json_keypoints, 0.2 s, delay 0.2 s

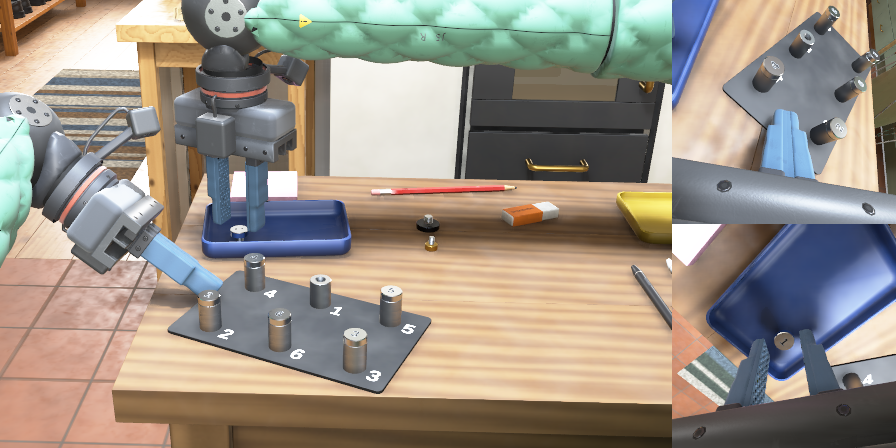R 875 -221 855, 0 0 -100, -93 -36 0, 30. L 803 -128 838, -66 -47 -59, -71 64 28, 0. Camera 234 258 1227, 65 -62 -43, -69 -73 1
{"right": {"points": [874.8, -221.2, 974.9, 898.1, -212.3, 855.0, 851.9, -230.0, 854.9]}, "left": {"points": [882.0, -70.6, 908.6, 796.1, -121.2, 841.1, 810.4, -134.1, 835.6]}}

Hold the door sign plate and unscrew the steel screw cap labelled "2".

{"right": {"points": [872.9, -218.6, 989.0, 897.5, -217.1, 869.0, 848.1, -220.5, 869.1]}, "left": {"points": [881.3, -71.5, 905.4, 795.6, -121.8, 837.4, 809.9, -134.7, 831.9]}}
